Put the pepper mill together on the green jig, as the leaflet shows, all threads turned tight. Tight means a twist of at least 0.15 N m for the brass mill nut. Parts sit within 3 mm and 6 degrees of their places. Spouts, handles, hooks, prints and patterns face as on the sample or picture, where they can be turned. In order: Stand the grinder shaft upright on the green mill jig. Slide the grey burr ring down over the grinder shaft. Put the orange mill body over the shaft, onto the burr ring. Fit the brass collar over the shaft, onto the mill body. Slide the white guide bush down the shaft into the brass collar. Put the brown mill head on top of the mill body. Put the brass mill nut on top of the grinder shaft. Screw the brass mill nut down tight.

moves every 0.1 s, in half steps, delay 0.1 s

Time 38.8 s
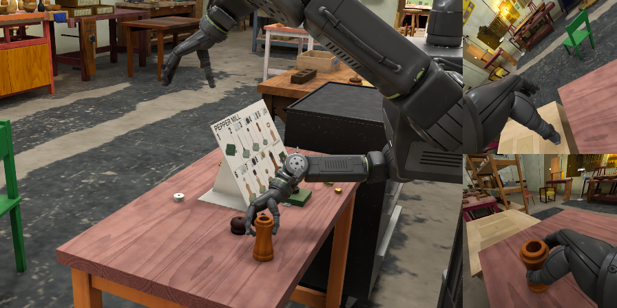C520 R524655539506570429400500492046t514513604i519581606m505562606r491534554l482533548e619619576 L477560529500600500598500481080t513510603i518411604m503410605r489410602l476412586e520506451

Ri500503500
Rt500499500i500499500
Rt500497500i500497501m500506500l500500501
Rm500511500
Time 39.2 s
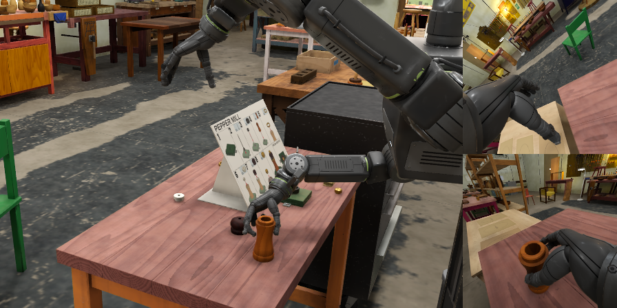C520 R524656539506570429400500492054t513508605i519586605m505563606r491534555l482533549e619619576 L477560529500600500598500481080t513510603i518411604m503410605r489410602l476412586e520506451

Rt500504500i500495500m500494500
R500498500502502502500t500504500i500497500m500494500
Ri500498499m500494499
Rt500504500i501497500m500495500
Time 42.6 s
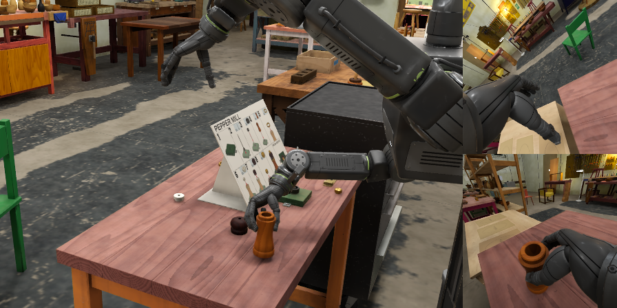C520 R524652540504571430400500494036t512510605i520559606m506558605r492533549l482534544e620618576 L477561529500600500598500481080t513510603i518411604m503410605r489410602l476412586e520507451

R539420598498532500500
R547426616498538500500
R550428623500542500500e577458510
R550430625500542500500t503520497r500501499l500501500
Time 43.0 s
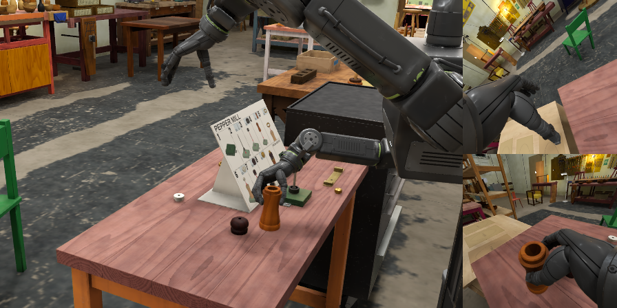C520 R529639554493571430400500510036t512510605i520559606m506558605r492534548l482534543e630613581 L477560529500600500598500481080t513510603i518411604m503410605r489410602l476412586e520507451

R550430623500542500500
R548430624500542500500
R548430626500542500500
R550430625500542502500
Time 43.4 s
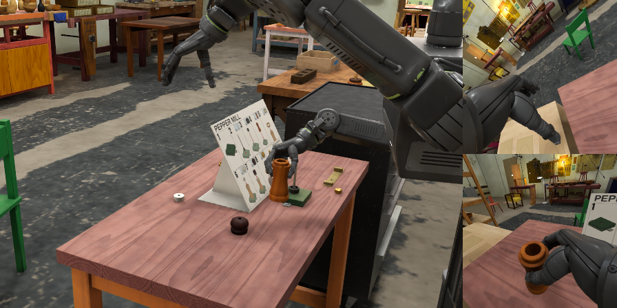C520 R536626577475571434406500535036t513510605i520559606m506558605r492535547l482535543e643605581 L477560529500600500598500481080t513510603i518411604m503410605r489410602l476412586e519507451

R550432627500544502500
R550430625500544500500
R550430625500544500500
R550432625502544500500
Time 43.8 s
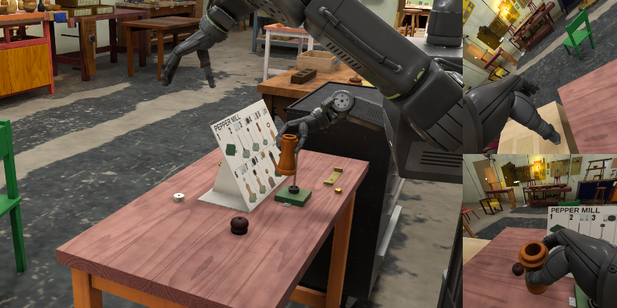C520 R543617595462571440416500554036t514510605i520559606m506558605r492535547l482535543e647602581 L477560529500600500598500481080t513510603i518411604m503410605r489410602l476412586e519507451

R550440627500544500500
R548462624500544500500
R545486616500542500500
R536506593500534500500
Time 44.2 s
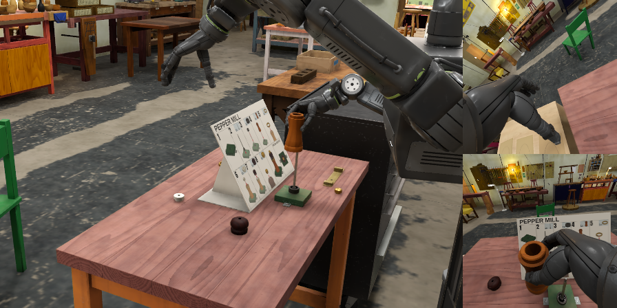C520 R550607616449571451431500572036t514510605i520559606m506558605r492535547l482535543e649599582 L477560529500600500598500481080t513510603i518411604m503410605r489410602l476412586e519507451

R527514563502524500500
R518514536
R510508515
hold
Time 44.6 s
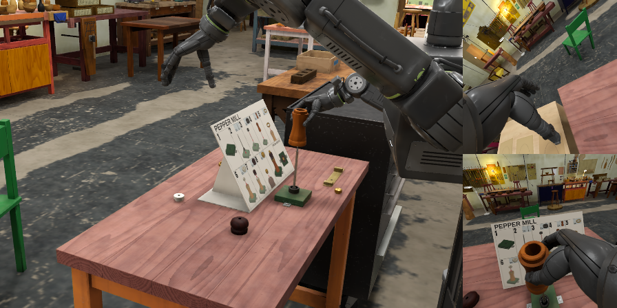C520 R554609629442571460442500582036t514510605i520559606m506558605r492535547l482535543e649599581 L477560529500600500598500481080t513510603i518411604m503410605r489410602l476412586e519507451

R502500500500502500500t501520497m499492498r499501500
hold
R502498498
hold
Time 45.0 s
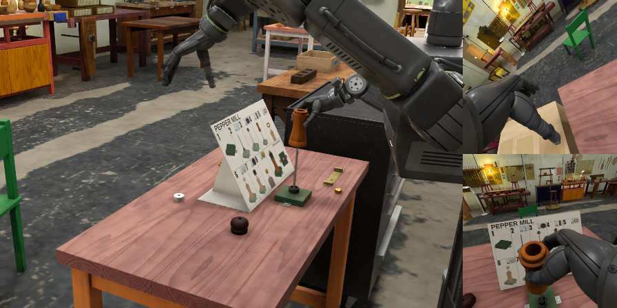C520 R554609629442571460443500582036t513510605i520559606m505558605r491536547l482535543e649599581 L477560529500600500598500481080t513510603i518411604m503410605r489410602l476412586e519507451

R502502496502500500500
R502510496504500498500
R502526496506500497500
R504546496
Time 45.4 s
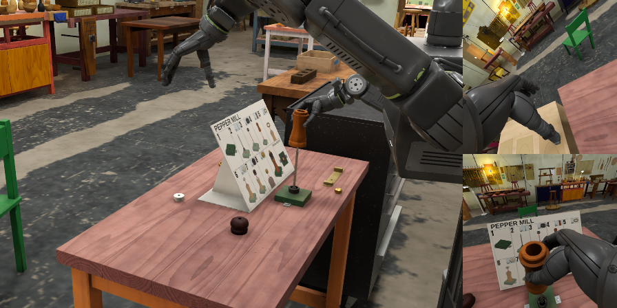C520 R554610629442572461443499582036t513510605i520559606m505558605r491536547l482535543e649599581 L477560529500600500598500481080t513510603i518411604m503410605r489410602l476412586e519507451

R504570498504502498500
R504594498
R502610498
R502618496
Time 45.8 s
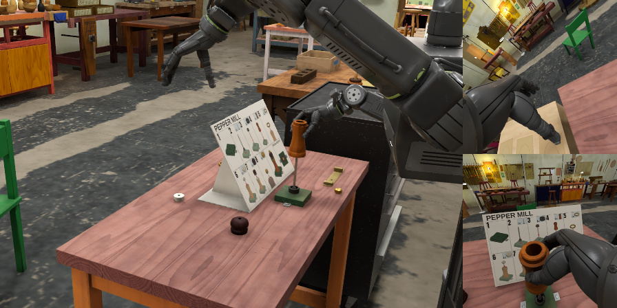C520 R555620629443573463444498583036t513510605i520559606m505558605r491536547l482535543e649602578 L477560529500600500598500481080t513510603i518411604m503410605r489410602l476412586e519507451

R502614496t500520497
R504602496
R504580498
R504556498
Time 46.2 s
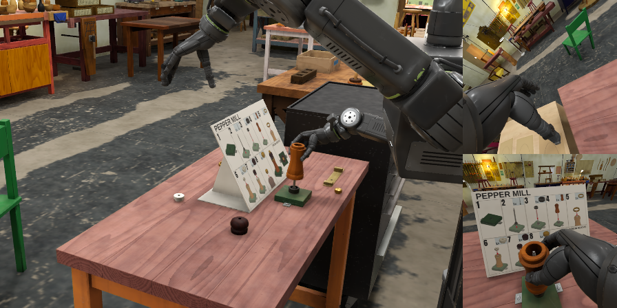C520 R554640629443573463444498583036t512510605i520559606m505558605r491536547l482535543e645608573 L477560529500600500598500481080t513510603i518411604m503410605r489410602l476412586e519507451

R502538498
R502528498
R502524498
R502522498
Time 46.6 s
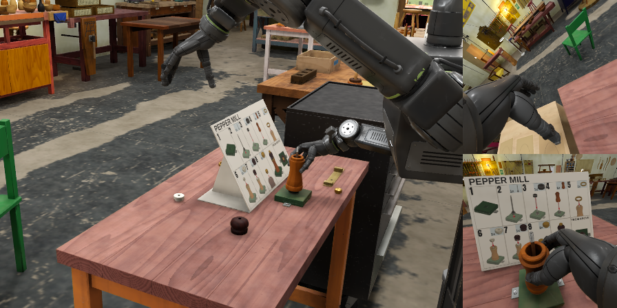C520 R555647629443573463444498583036t512510605i520559606m505558605r491536547l482535543e644609572 L477560529500600500598500481080t513510603i518411604m503410605r489410602l476412586e519507451

R502518498t501510499i499494499m500496499
Rt501500500i500499500m500499500
Rt500499500i500501500m500501500
Rt500499500i500502500m500502500
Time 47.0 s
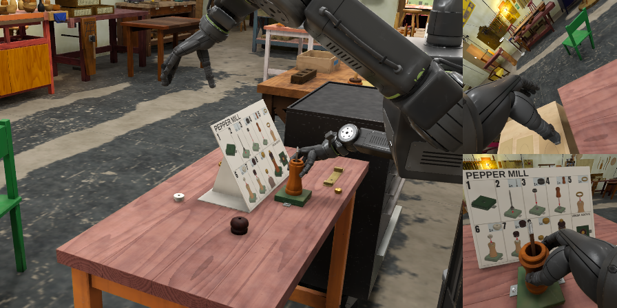C520 R555650629443573463444498583037t513509605i520559606m505558605r491536547l482535543e643610571 L477560529500600500598500481080t513510603i518411604m503410605r489410602l476412586e519507451

Rt499499500i500502500m500503500
Rt499498500i500503500m500503500
Rt500495500i500510500m500510500r500500502l500499502
Rt500497500r500499503l501498503
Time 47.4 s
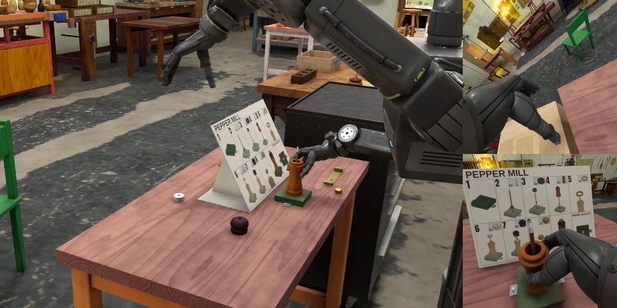C520 R555650629443573463444498583042t512507605i520562606m505561605r491536547l482535543e643610571 L477560529500600500598500481080t513510603i518411604m503410605r489410602l476412586e519507451

Rt501500500r501497504l501498505
Rt500504500r500499505l500500503
Ri500500499l500500502
Rr500501503l500499502
